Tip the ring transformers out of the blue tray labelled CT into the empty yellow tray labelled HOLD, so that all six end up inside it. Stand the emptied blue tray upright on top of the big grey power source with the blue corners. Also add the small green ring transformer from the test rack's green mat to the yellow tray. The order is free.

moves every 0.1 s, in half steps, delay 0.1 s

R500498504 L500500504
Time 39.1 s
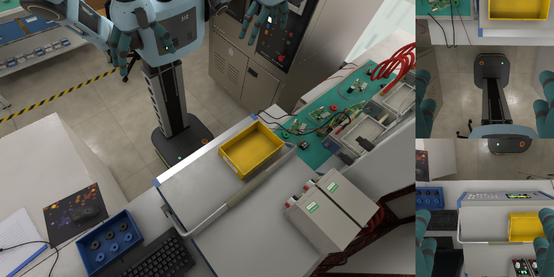C559 R464587359500600500580500560112t519434631i519566631m481566631r481434631e405568391 L543594398500600500420500439112t519566631i519434631m481434631r481566631e537568469

R500504504 L500504504
R500516504e503518499 L500516504e500520496
R500536504e503536499 L498536504e500538496
R499554502e501552498 L499554502e501554498
R499564502e499558497 L499566502e504558502
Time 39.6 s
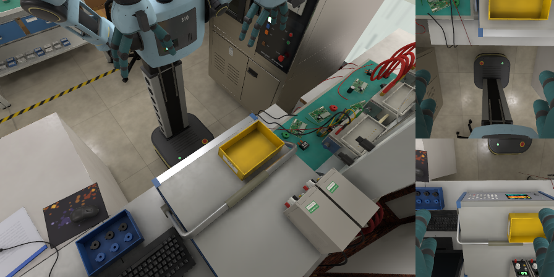C559 R464589360500600500580500560112t519434631i519566631m481566631r481434631e404570391 L543597398500600500420500440112t519566631i519434631m481434631r481566631e537569469

R499564502e497560497 L501566503e504558502
R500562504e499558497 L500562504e504558502
R500556504e501558498 L500556504e501558498
R500552504e504556500 L500552504e500558496
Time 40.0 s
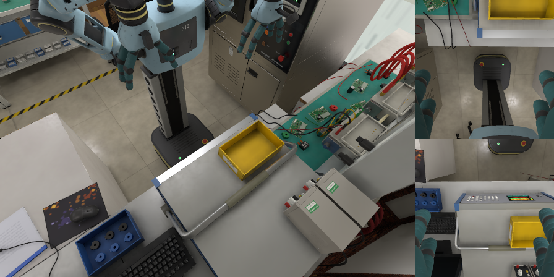C559 R464599359500600500580500560112t519434631i519566631m481566631r481434631e404579391 L543607398500600500420500440112t519566631i519434631m481434631r481566631e538578470

R498542504e511554501 L500542504e495560491
hold
hold
hold
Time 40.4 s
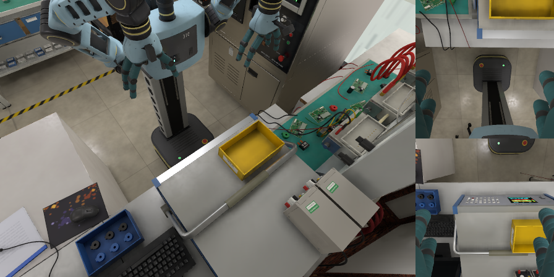C559 R464606359500600500580500560112t519434631i519566631m481566631r481434631e404587391 L543614398500600500420500439112t519566631i519434631m481434631r481566631e537587469

hold
R500500504
hold
hold
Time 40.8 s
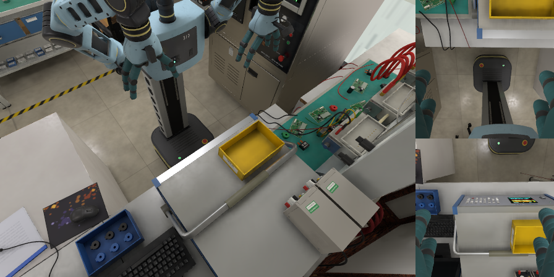C559 R464607359500600500580500560112t519434631i519566631m481566631r481434631e405588391 L543614398500600500420500440112t519566631i519434631m481434631r481566631e537588469

L505506503500496500500t500498500i500501500m500501500r500499500
L513514501500490500500t500494502i500510503m500510503r500490503
L525526503500482500500t500496500i500505500m500505500r500495500e528512502
L537538502500472500500t500496499r500496499e540516505
L550550501500464500500t500498499i500501499m500501499r500499499e543518507
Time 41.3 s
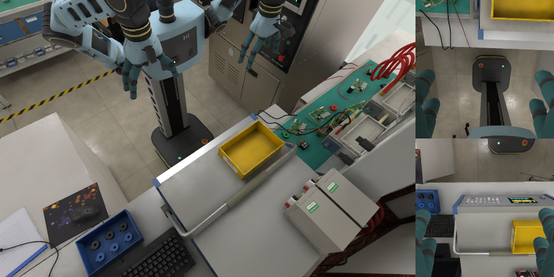C559 R464607359500600500580500560112t519434631i519566631m481566631r481434631e405588391 L545616398500600500423500436106t519562632i519440633m481440633r481560633e538588469

L562560500500456500500t500496499i500503499m500503499r500497499e545522508
L566564500498454499500t500495500i500504500m500504500r500496500e546526506
L569568499498452499500t500495500i500504500m500504500r500496500e548530505
L569568499498450499500t500494500i500504500m500504500r500495500e545530503
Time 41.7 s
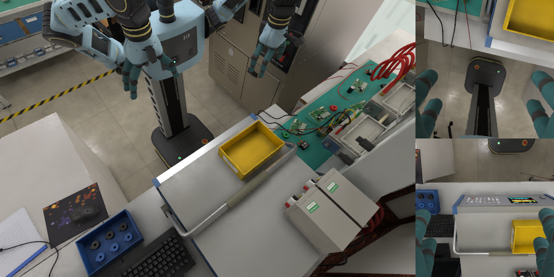C559 R464607359500600500580500560112t519434631i519566631m481566631r481434631e405588391 L553625397500600500438500421098t519557631i519442631m481442631r481557631e545591471

L567570498500450500500t500495500i500504500m500504500e545534499
L568568501500450500500t500495500i500504500m500504500r500496500e547540498
L568568501500450500500t500494500i500509500m500509500r500496500e546540497
L569568499498450499500t500494500i500504500m500504500r500495500e541540497
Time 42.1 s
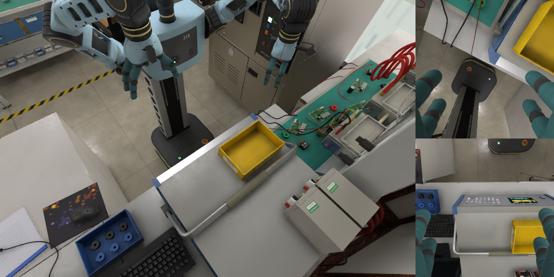C559 R464607359500600500580500560112t519434631i519566631m481566631r481434631e405588391 L564635397499600500461500408088t519550631i519447631m481447631r481553631e552596471

L569570499499450497500t500494500i500509500m500509500r500490500e538542493
L567570498499450497500t500495500i500504500m500504500r500495500e535542492
L567570498500452500500t500494500i500509500m500509500r500496500e530544487
L567568498500452500500i500504500m500504500r500495500e527546488
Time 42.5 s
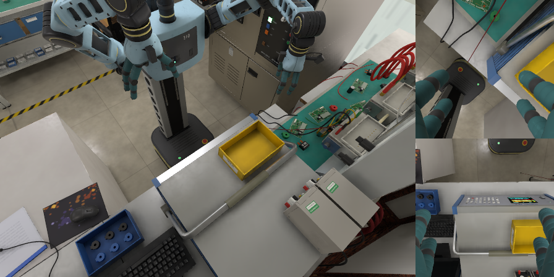C559 R464607359500600500580500560112t519434631i519566631m481566631r481434631e405588391 L575646396500600500487500401072t519543631i519455631m481455631r481545631e559602471

L567568498500450500500t500495500i500504500m500504500e529552485
L566568500499450497500t500496500i500504500m500504500r500495500
L568570501499450497500t500495500i500504500m500504500r500495500
L566570500499450497500t500495500i500504500m500504500r500495500e520552481
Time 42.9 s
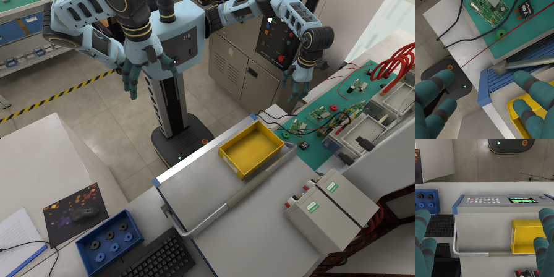C559 R464607359500600500580500560112t519434631i519566631m481566631r481434631e405588391 L585657395499600500514500401061t519537631i519460631m481460631r481541631e563610469

L567570498500450500500t500495500i500505500m500505500r500490500e514558474
L567570498500452500500t500495500r500495500
L565572497500454500500t500495500i500510500m500510500r500495500
L555580495499458497500t500495500i500505500m500505500r500495500
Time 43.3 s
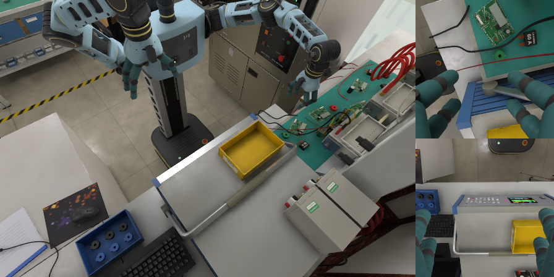C559 R464607360500600500580500560112t519434631i519566631m481566631r481434631e404588391 L596668395499600500540500408050t519531631i519465631m481465632r481533631e566618465

L545588492499464497500t500497500i500505500m500505500r500495500
L529594489499476497500t500497500i500505499m500505499r500495499
L517592488499484497500t500493498i500513497m500513497r500489497
L508576488t500501500i500502500m500502500r500498500
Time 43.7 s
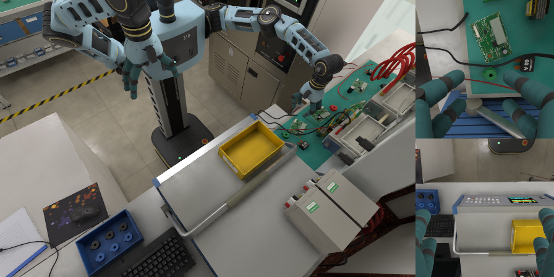C559 R464607360500600500580500560112t519434631i519566631m481566631r481434631e404588391 L604681394499600500558500419039t519526631i519471631m481471631r481528631e566626460

L502558492t500502500
L498534495
hold
Li500499500m500499500r500501500
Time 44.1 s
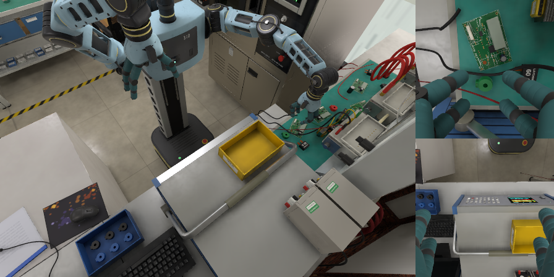C559 R464607359500600500580500560112t519434631i519566631m481566631r481434631e404588391 L606692392500600500561500421036t519526631i519475631m481475631r481525631e566632458

hold
L498500504
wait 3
L497498505
L495496506
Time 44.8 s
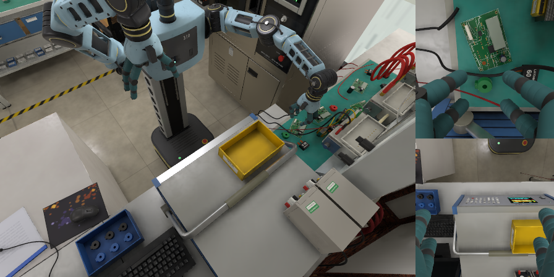C559 R464607359500600500580500560112t519434631i519566631m481566631r481434631e404588391 L606693391500600500561500421037t519526631i519474631m481474631r481526631e566633458

hold
hold
hold
hold
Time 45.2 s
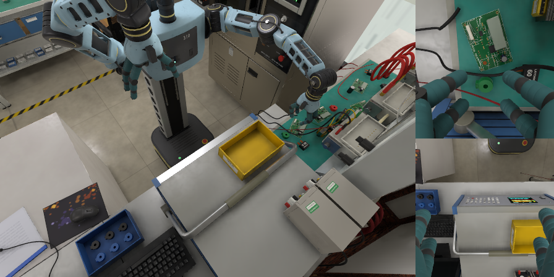C559 R464607360500600500580500560112t519434631i519566631m481566631r481434631e404588391 L605692392500600500561500421037t519526631i519474631m481474631r481526631e566632459

L499514502
L497532501
L495560497
L490580493
L479586484
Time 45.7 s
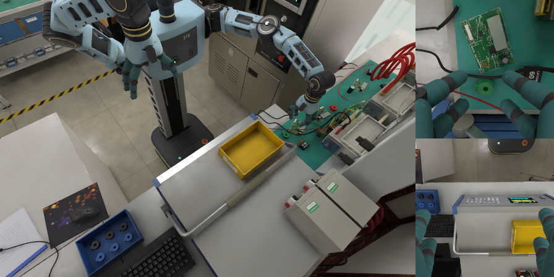C559 R464607360500600500580500560112t519434631i519566631m481566631r481434631e404588391 L605696392500600500561500421037t519526631i519474631m481474631r481526631e566634458

L467578476
L457562469
L453548467
L461542475
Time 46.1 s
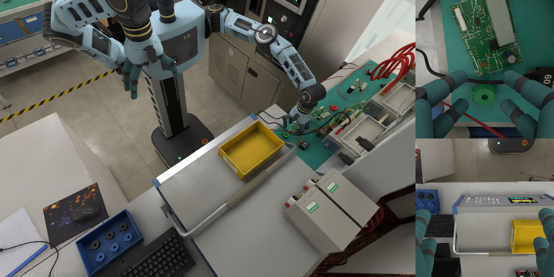C559 R464607359500600500580500560112t519434631i519566631m481566631r481434631e404588391 L601709388500600500561500421037t519526631i519474631m481474631r481526631e564640454

L470540484
L482532492
L490526498t500500501
hold
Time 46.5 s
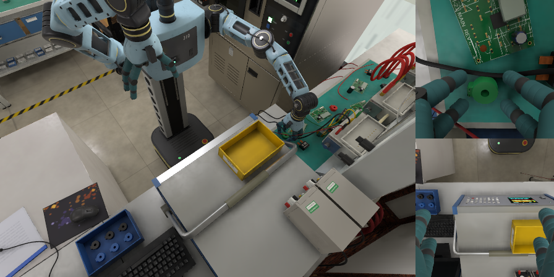C559 R464607359500600500580500560112t519434631i519566631m481566631r481434631e404588391 L596715384500600500561500421037t519527631i519474631m481474631r481526631e562644451

hold
hold
hold
hold
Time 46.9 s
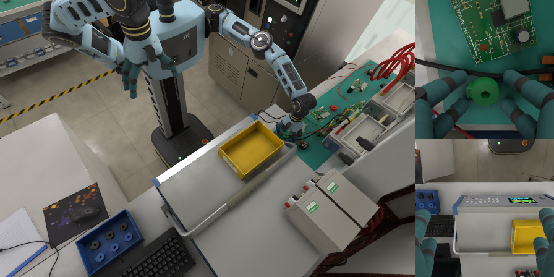C559 R464607360500600500580500560112t519434631i519566631m481566631r481434631e405588391 L596716384501600500561499421037t519527631i519474631m481474631r481526631e561645451

L497506503
L497504503t500495500i500504500m500505500r500495500
L497502503
Li500505500m500505500r500495500
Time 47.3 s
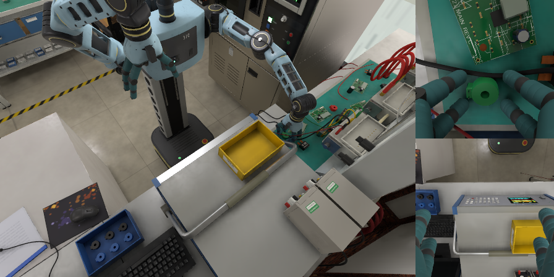C559 R464607360500600500580500560112t519434631i519566631m481566631r481434631e405588391 L596716384501600500561499421037t519527631i519473631m481474631r481526631e561645451

Lt500500499m500505500r500495500
L495504502m500505500r500495500
Li500506500m500505500r500495500
Lt499500500m500505500r500495500
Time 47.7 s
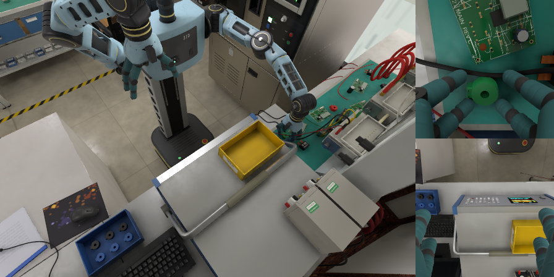C559 R464607360500600500580500560112t519434631i519566631m481566631r481434631e405588391 L596716384501600500561499421037t519527631i519474631m481481631r481519631e561645451

Li500506499m500505500r500495500
Lt500501500i500507499m500505500r500495500
Lm500501500r500501500
Lt500495499i500509497m500507497r500493497
